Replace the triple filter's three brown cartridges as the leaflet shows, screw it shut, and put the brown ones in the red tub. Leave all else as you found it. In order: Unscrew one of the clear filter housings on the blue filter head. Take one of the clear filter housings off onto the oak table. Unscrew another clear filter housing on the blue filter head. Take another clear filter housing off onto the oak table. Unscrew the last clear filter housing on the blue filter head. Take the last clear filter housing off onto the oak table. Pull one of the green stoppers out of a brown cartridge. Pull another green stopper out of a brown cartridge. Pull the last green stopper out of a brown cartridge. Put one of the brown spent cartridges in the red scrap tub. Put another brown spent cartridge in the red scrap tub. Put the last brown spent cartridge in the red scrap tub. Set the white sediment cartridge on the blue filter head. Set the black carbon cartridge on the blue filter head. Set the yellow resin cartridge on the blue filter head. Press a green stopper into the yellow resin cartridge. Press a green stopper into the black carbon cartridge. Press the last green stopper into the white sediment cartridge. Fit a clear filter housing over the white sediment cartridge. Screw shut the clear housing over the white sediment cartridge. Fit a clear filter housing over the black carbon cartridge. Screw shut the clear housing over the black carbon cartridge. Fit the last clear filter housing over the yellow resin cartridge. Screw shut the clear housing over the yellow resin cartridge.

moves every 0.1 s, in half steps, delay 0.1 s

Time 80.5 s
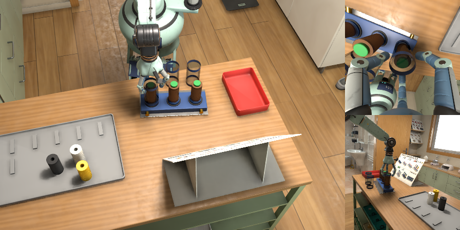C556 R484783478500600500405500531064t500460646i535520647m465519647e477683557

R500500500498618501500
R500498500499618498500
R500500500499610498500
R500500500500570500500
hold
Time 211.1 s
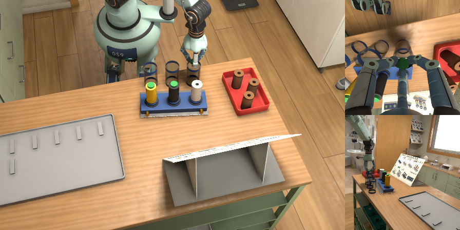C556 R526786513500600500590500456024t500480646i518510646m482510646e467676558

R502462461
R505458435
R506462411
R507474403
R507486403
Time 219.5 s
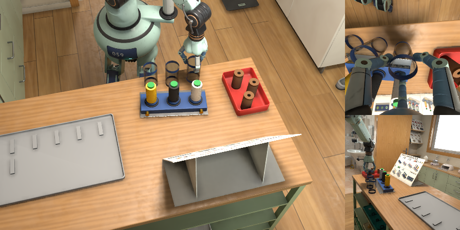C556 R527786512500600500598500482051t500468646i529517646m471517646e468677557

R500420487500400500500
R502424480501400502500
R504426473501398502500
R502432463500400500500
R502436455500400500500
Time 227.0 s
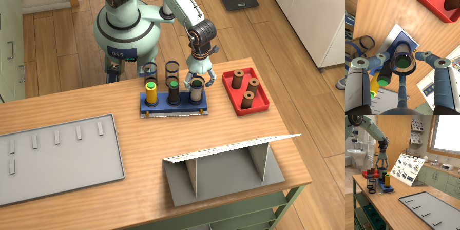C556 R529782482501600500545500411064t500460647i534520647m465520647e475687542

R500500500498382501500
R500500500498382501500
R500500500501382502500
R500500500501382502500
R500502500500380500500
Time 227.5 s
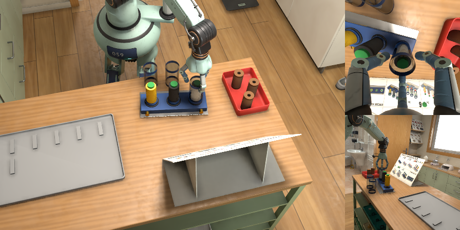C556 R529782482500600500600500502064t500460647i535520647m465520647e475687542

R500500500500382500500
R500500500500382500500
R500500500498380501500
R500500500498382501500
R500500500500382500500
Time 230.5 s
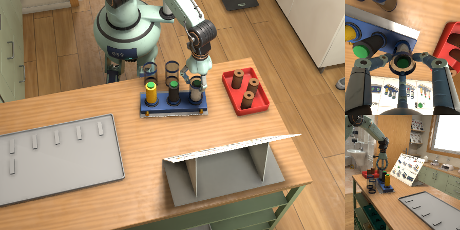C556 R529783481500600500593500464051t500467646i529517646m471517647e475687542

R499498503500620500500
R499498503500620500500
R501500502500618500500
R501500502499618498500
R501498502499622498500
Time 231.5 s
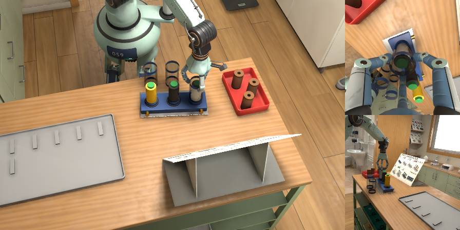C556 R528783482500600500414500449051t500467646i529516646m472517647e475687542

R500500500499618498500
R500498500499620498500
R500498500500620500500i469484484m530480483
R500500500500610500500
R500500500500568500500
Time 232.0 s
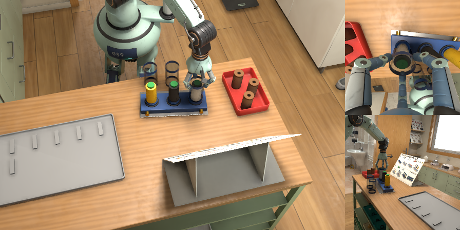C556 R529783482500600500415500552051t500467646i529517646m471516647e475687542

R500498500500526500500
hold
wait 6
Rt500513496i483491494m517490493
R500498500500496500500t500501500i499500500m501500500
R500498500500488500500t500498500i502501500m498501500
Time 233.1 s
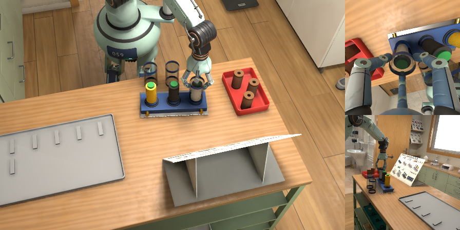C556 R529783482500600500420500561052t500466646i529517647m470517647e475687542

R501498502500474500500t500496500i504502500m497502500
R501498502500436500500t500495500i505502500m495503500
R500500500500400500500t500494500i505502500
R500500500500384500500t500498500i503501500m498502500
R500500500500382500500i501500500
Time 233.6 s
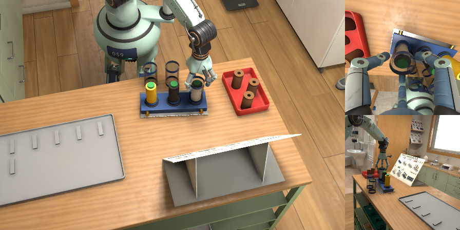C556 R529783482500600500400500498065t500459646i535520647m465520647e475687542

R500500500500380500500
R500500500500380500500
R500500500500382500500
R500500500500380500500
R500500500500380500500
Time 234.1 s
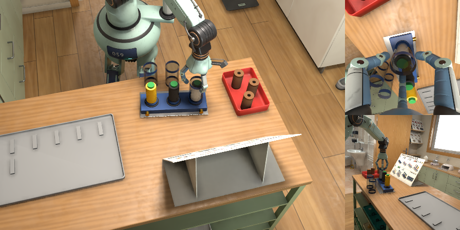C556 R529783482500600500459500409064t500460646i535520647m465520647e475687542

R499500498500382500500
R499500498500380500500
R500500500501380502500
R500500500501382502500
R500500500500382500500
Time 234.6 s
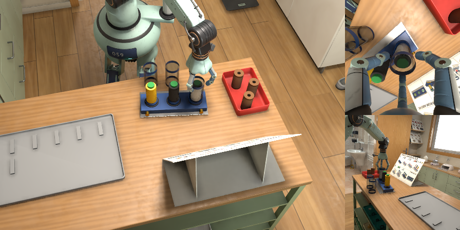C556 R529783482500600500563500422064t500460646i535520647m465520647e475687542

R500500500500380500500
R500500500500382500500
R500500500500380500500
R500500500500382500500
R500500500500382500500
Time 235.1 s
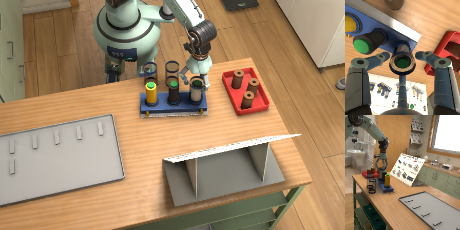C556 R529783482500600500597500523064t500460646i535520647m465520647e475687542

R500500500500380500500
R500500500498378501500
R500500500498380501500
R501500502500382500500
R500500500500380500500
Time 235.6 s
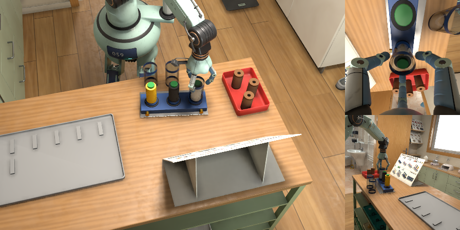C556 R529783482500600500521500598064t500460646i535520647m465520647e475687542

R500500500500382500500
R500500500500390500500
R500500500500432500500
R500500500500474500500
hold
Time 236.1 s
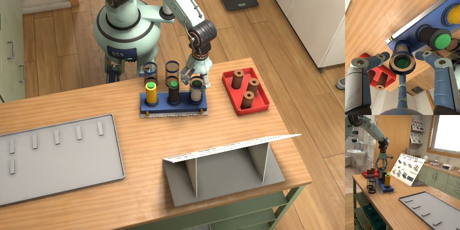C556 R529783482500600500449500586064t500460646i535520647m465520647e475687542

hold
hold
hold
R500502500
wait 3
R500500500498502501500t500511501i489494500m511494500
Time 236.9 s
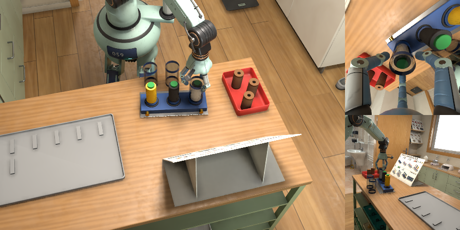C556 R529783482500600500449500586064t500460646i535520647m465520647e475687542

R500500500498504501500
R500500500500512500500t500512500i489494500m511493500
R500500500500526500500t500505498i494497498m506496498
R498502501500564500500t500515494i481490492m518489492
R498502501500600500500t500524489i470483484m529482483
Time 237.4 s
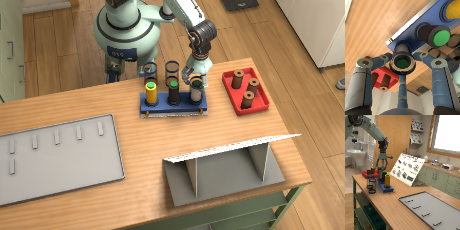C556 R529783482500600500472500596052t500466647i530517647m471517648e475687542

R500500500500614500500t500527488i468482482m532481481
R500500500500618500500m532482482
R498500501499620498500t500526489
R498500501499618498500i468483483
R498498501500618500500
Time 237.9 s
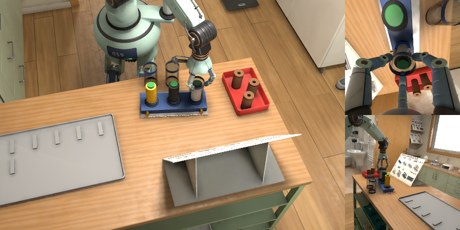C556 R529783482500600499573500568051t500467646i529516646m471517647e475687542

R500498500500620500500
R500500500499618498500
R500500500499618498500
R500498500500620500500
R500498500500620500500
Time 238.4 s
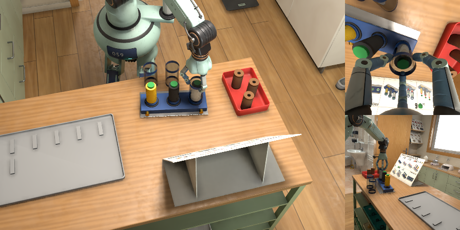C556 R528783482500600500593500464051t500467646i529517646m471517647e475687542

R500500500499618498500
R500498500499620498500
R500498500500620500500
R500500500500620500500
R500500500500618500500
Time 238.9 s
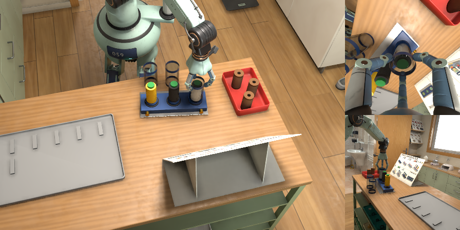C556 R529783482500600500508500400051t500467646i529517646m471517647e475687542

R500498500500618500500
R500498500498620501500
R498500501498618501500
R498500501499620498500
R498498501499618498500
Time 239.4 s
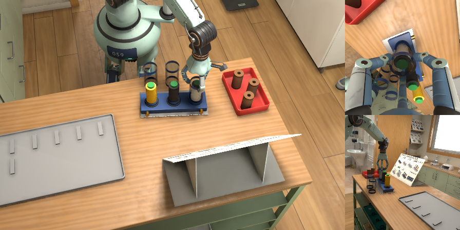C556 R529784482500600500415500448051t500467646i529517646m471517647e475687542

R498498501500620500500
R500500500500618500500
R498498501500618500500
R498498501500612500500
R498498501500570500500
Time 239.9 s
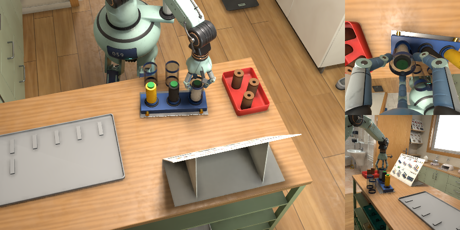C556 R529784482500600500415500553051t500467646i529516646m471517647e475687542

R498498501
R498498501500504500500
hold
hold
R498498501500498500500t500519493i475487489m525485489
R498498501500494500500t500507498i491495497m509495497
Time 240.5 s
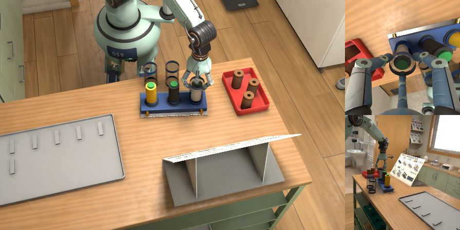C556 R529784482500600500421500562051t500467646i529516646m471517647e475687542

R498498501500486500500t500499500i501500500m499501500
R500498500500474500500t500497500i503501500m498502500
R500500500500442500500t500496500i504502500m497503500
R500500500501408502500t500495500i505503500m496504500
R500500500501394502500
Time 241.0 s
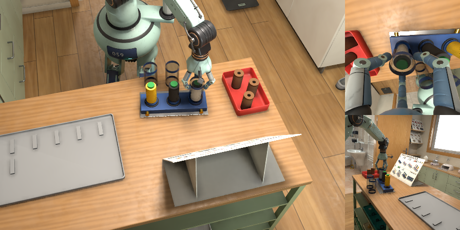C556 R528783482500600500405500533059t500463647i532518647m468519647e475687542

R500500500500392500500t500498500i502501500m498501500
R500500500500392500500
R500500500500394500500
R500500500500392500500
R500500500500390500500
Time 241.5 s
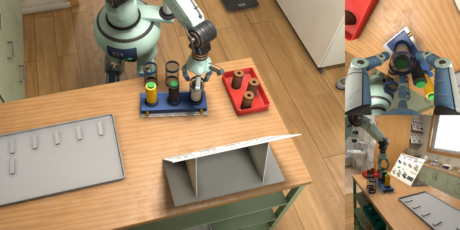C556 R528783482500600500422500437065t500460647i535520647m465520647e475687542

R500500500501392502500
R500500500501392502500
R500500500500392500500
R500500500500398500500
R500500500500436500500
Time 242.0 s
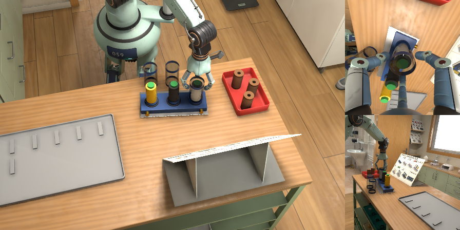C556 R528783482500600499512499401065t500460647i535520647m465520647e475687542

hold
hold
hold
Rt500512500i489494500m511494500
R500500500501504502500
R500500500501512502500t500512500i489494500m511493500
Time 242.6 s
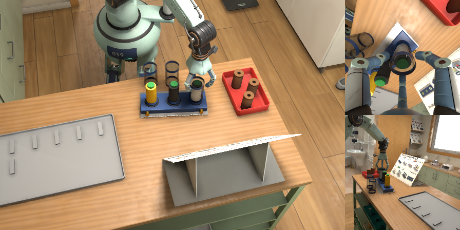C556 R528783482500600500530500405056t500465647i531518647m469518647e475687542

R500500500500526500500t500505498i493497497m506496497
R500502500499560498500t500514495i481490492m518488492
R500502500500592500500t500523490i470484485m529482484
R500500500500606500500t500526488i467482482m532480482
R500500500500608500500t500526489i468482483
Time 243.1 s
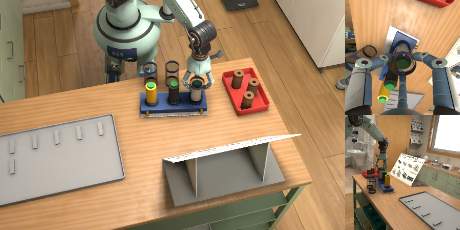C556 R529784482500600500478500402051t500467647i530516647m471518647e475687542

R500500500499610498500
R500500500499604498500
R500498500500578500500
R499498498500548500500
R499500498500534500500
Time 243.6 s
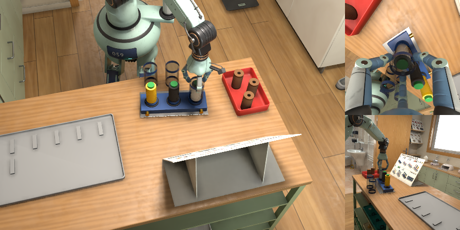C556 R529784482500600500411500454051t500467646i530516646m472518647e475687541

R498498501500532500500
R498498501500532500500
R500500500500532500500i467484483m530480483
R499500498500532500500
R499498498500532500500
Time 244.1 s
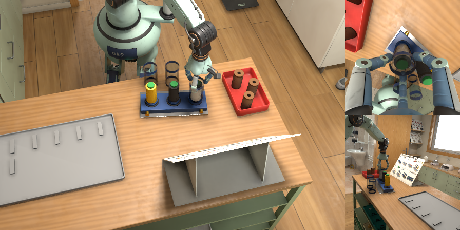C556 R529784482500600500402500482051t500467646i530516646m472518646e475687541

R497498499500534500500m529478483
R497498499500532500500
R499498498500526500500
R500500500500500500500i465487484m528478484
hold
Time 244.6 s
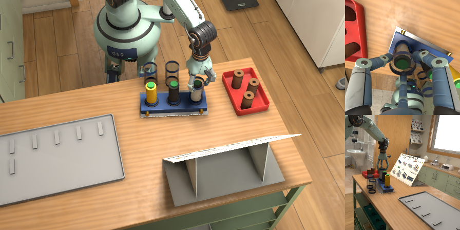C556 R529784482500600501400500506051t500467646i532514646m473518646e475687541

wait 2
Ri465487484m528477484
Rt500524490i467486484m528479485
Rt500512497i483494495m513489495
Rt500499500i500500501m500501500
Rt500498500i502501500m498501500
R499498498t500496500i503502500m496502500
R500482500500496500500t500492500i506505500m492504500
R498460501500488500500t500491500i506506500m491503500
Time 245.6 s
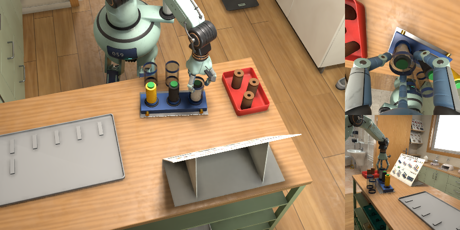C556 R529782482500600500400500501060t500462647i534517647m468520647e475687542

R491454510500464500500t500494500i504504500m494502500
R481466524500430500500t500498500i501502500m498500500
R472484535500406500500
R467496541500400500500
R465502541500398500500
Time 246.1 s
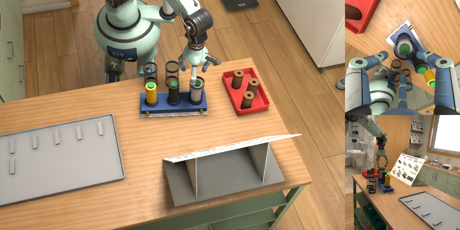C556 R523775488500600500420500440071t500457647i538521647m463522647e469681549

R467506541501398502500
R467510539501398502500
R467512539503400501500
R467512541503398501500
R467514541502398499500
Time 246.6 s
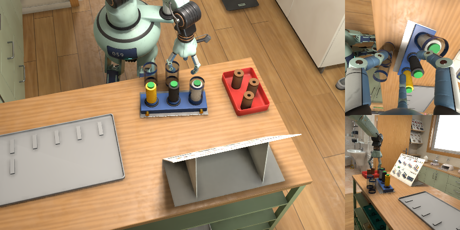C556 R514778499500600500503500400071t500457647i538521647m463522647e462675557

R467516541500398500500
R467518539500398500500
R470522536501400502500
R475524532501406502500
R484518522500434500500
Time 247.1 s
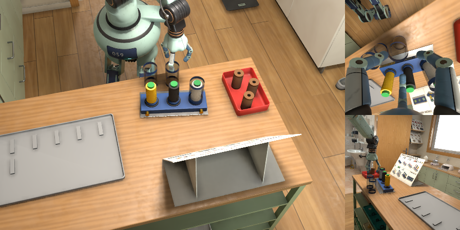C556 R506783510500600500582500443071t500457647i538521647m463522647e456672563

R492508509502470499500
R498502501
R500500500501500502500
R500500500
R500500500500500500500
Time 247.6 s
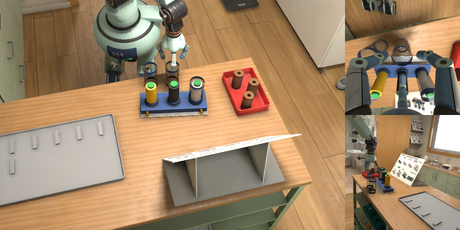C556 R505784511500600500589500454071t500457647i538521647m463522647e456672563

R498510501
R496522501
R496536501
R498548501
R500544500
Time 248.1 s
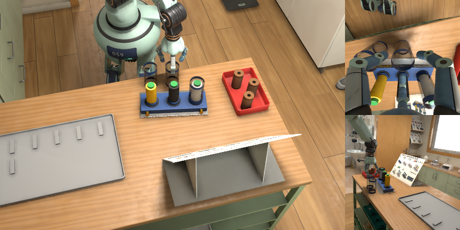C556 R504791511500600501589500455071t500457647i538521647m463522647e458674560

R500534500
R500520500
hold
hold
Rt500501500i498500500m501499500
Rt500512500i489494500m510493500
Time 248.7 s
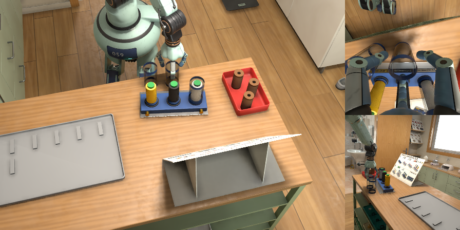C556 R504796511500600500589500454070t500457647i538521647m463522647e460675558

hold
Rt500512500i489494500m511494500
Rt500507500i494497500m501499500
Rt500510497i486492495m514492495
Rt500519492i475485488m526485488
Rt500525488i468480481m534480481
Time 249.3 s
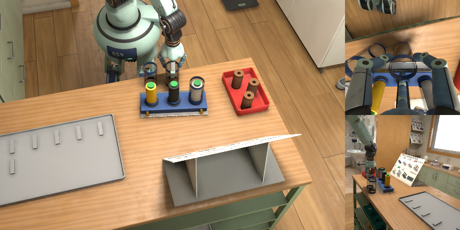C556 R504796511500600500589500454051t500467647i529517647m470517647e460675558

Ri469481482m533481482
Ri469482483m532482483
Rt500524490
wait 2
R500488500500498500500
R500472500500494500500
R499450498500468500500
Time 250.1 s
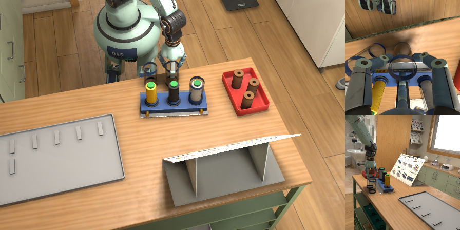C556 R504795511500600500590500455051t500468646i529517647m470517646e459674559

R499426496500428500500
R499414492500402500500
R501410483500394500500
R504412473500392500500
R502414463500390500500
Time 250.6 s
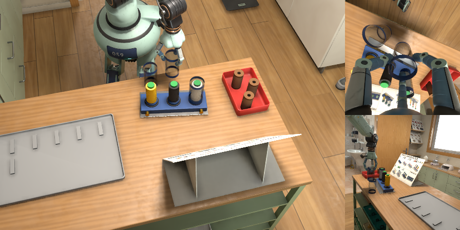C556 R504774508500600500595500530051t500468646i529517647m470517646e453671567

R502424451501390502500
R505434439501390502500
R506448426500390500500
R506464418500390500500
R505484420498396501500
